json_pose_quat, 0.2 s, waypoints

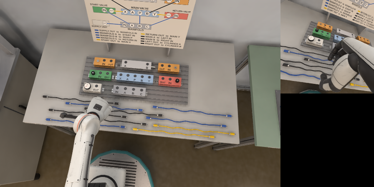R 448 81 161, -10 24 -97, 96 -24 -16, 32, tips 22 28 164, 23 99 157, 9 62 106, -14 57 94, -30 55 85. Base. Camera 220 -192 1230, 32 3 -95, 10 -100 0
{"arm": {"position": [0.448, 0.081, 0.161], "rotation": [0.126, -0.788, -0.602, -0.031], "gripper": 0.032, "thumb": [0.022, 0.028, 0.164], "index": [0.023, 0.099, 0.157], "middle": [0.009, 0.062, 0.106], "ring": [-0.014, 0.057, 0.094], "little": [-0.030, 0.055, 0.085]}, "base": [0.000, 0.000, 0.000]}

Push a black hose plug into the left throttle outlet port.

{"arm": {"position": [0.447, 0.137, 0.135], "rotation": [0.134, -0.780, -0.609, -0.050], "gripper": 0.025, "thumb": [0.024, 0.033, 0.154], "index": [0.024, 0.093, 0.157], "middle": [0.008, 0.062, 0.106]}}
